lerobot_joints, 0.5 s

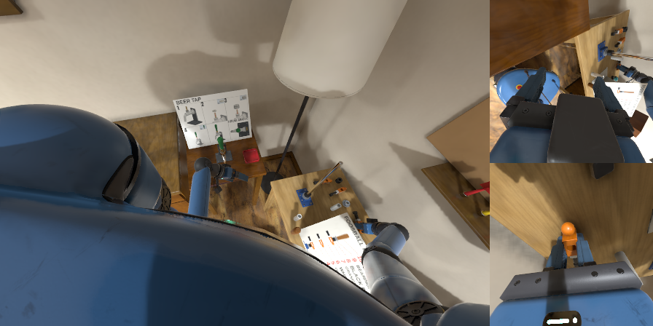R joints 42 26 35 16 -56 -74, 472 -496 28, 24 11 -97, -40 92 0, 23. L joints 25 -15 110 40 -90 -11, 388 198 196, 32 -56 -76, 9 -78 61, 94. Torso joints 772. Base. Camera 90 26 980, 44 20 -87, 41 -91 0
{"right_j1.pos": 41.8, "right_j2.pos": 26.3, "right_j3.pos": 35.3, "right_j4.pos": 16.4, "right_j5.pos": -56.5, "right_j6.pos": -73.8, "right_grip.pos": 24, "left_j1.pos": 24.5, "left_j2.pos": -15.4, "left_j3.pos": 110.1, "left_j4.pos": 40.1, "left_j5.pos": -90.1, "left_j6.pos": -10.9, "left_grip.pos": 100, "t1.pos": 772.1, "forward.pos": 0.0, "left.pos": 0.0, "turn_left.pos": 0.0}

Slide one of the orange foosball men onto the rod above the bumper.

{"right_j1.pos": 39.7, "right_j2.pos": 17.4, "right_j3.pos": 61.9, "right_j4.pos": 14.6, "right_j5.pos": -73.0, "right_j6.pos": -68.9, "right_grip.pos": 0, "left_j1.pos": 16.5, "left_j2.pos": -13.3, "left_j3.pos": 96.5, "left_j4.pos": 58.0, "left_j5.pos": -75.8, "left_j6.pos": -11.7, "left_grip.pos": 49, "t1.pos": 772.2, "forward.pos": -0.2, "left.pos": -0.1, "turn_left.pos": 0.0}
